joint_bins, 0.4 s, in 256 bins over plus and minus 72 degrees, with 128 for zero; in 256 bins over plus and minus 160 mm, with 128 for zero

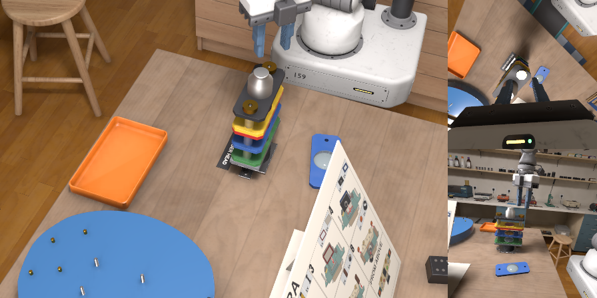R joints 7 5 97 0 80 131, 456 -49 242, 1 1 -100, -67 74 0, 40. Torso joints 400. Camera 1325 142 1011, -61 -19 -76, -32 95 2

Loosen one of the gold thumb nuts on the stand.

128 128 131 128 124 159 92 128
